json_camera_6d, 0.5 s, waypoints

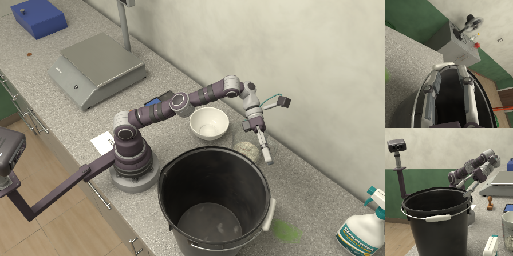R 188 73 815, 23 91 -34, -34 -25 -91, 28. Camera 1891, 1 -66 -75
{"arm": {"position": [0.188, 0.073, 0.815], "rotation": [0.914, -0.318, -0.251, -0.336, -0.250, -0.908], "gripper": 0.028}}

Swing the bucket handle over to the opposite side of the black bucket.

{"arm": {"position": [0.208, 0.086, 0.879], "rotation": [0.973, -0.221, 0.067, -0.068, -0.552, -0.831], "gripper": 0.028}}
